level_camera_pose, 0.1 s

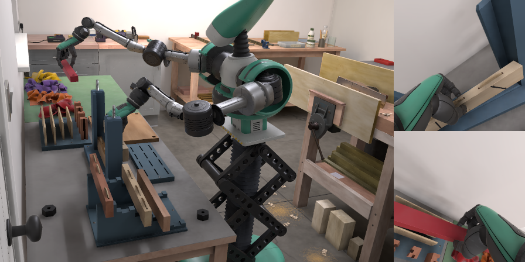R -576 432 1847, 0 100 -1, -97 0 -24, 14, tips 9 26 123, 17 66 125, 7 45 63, -10 43 56, -22 42 51. L -278 594 1442, -8 100 -2, 90 8 43, 6, tips 15 -32 124, 16 -60 125, 7 -45 63, -11 -43 56, -22 -42 51. Base. Camera 737, 2 36 93, 100 -6 0
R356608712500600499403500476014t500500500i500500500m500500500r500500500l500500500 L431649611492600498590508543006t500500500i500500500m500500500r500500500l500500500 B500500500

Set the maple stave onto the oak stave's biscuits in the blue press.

R356608712500600499403500476000t512539483i505461480 L428649610492600498590508542000t505462480i508537478l501501500
